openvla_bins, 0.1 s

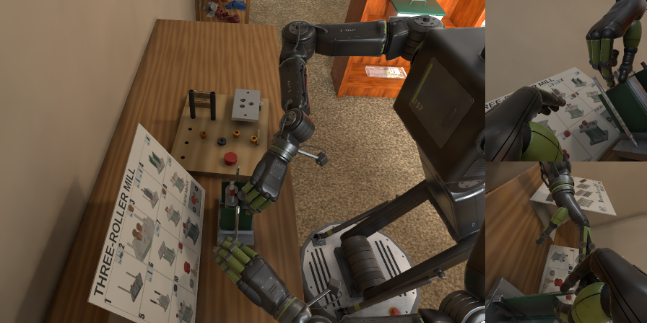R 17 107 845, -59 62 52, -7 60 -80, 4, tips 15 33 124, 15 61 126, 6 43 74, -10 40 66, -21 39 59. L -8 222 785, -57 -6 82, 44 82 37, 96, tips 15 12 123, 21 -106 124, 4 -106 125, -13 -107 122, -28 -104 102. Base. Camera 839, 5 -67 -74

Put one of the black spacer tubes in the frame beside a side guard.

129 122 121 128 128 128 11 128 128 128 128 128 128 128 128 128 128 128 128 128 128 128 128 128 128 128 128 128 255 128 128 128 128 128 128 128 128 128 128 128 128 128 128 128 128 128 128
